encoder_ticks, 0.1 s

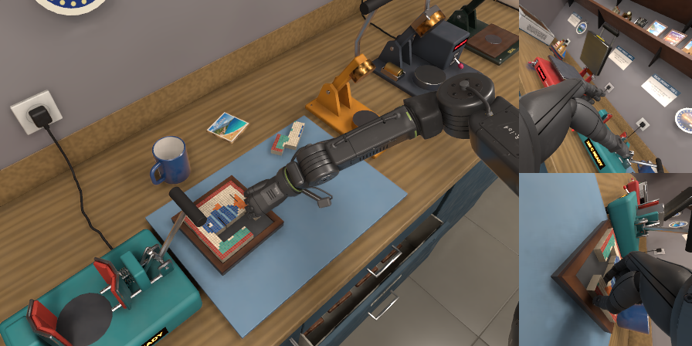R joints 74 61 -98 96 60 -22 -20, 584 -274 903, 46 -23 -86, 47 88 2, 13, tips 12 21 104, 13 55 105, 6 36 54, -8 33 49, -16 28 52. L joints -4 16 24 143 50 -54 72, 456 241 1162, 60 -80 -3, -80 -59 -8, 81, tips 13 10 103, 18 -89 104, 3 -89 105, -11 -90 102, -24 -88 86. Torso joints 764. Base. Camera 375 203 1700, 23 -57 -79, -93 -37 -1
2885,2747,929,3145,2727,1797,1824,13,12,21,104,13,55,105,6,36,54,-8,33,49,-16,28,52,2004,2232,2324,3677,2619,1436,2870,81,13,10,103,18,-89,104,3,-89,105,-11,-90,102,-24,-88,86,764,0,0,2048

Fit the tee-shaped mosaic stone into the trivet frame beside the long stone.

2885,2747,929,3144,2727,1799,1823,0,14,45,95,17,30,94,6,36,54,-8,33,48,-15,28,52,2005,2232,2324,3677,2618,1436,2870,81,13,10,103,18,-89,104,3,-89,105,-11,-90,102,-24,-88,86,764,0,0,2048
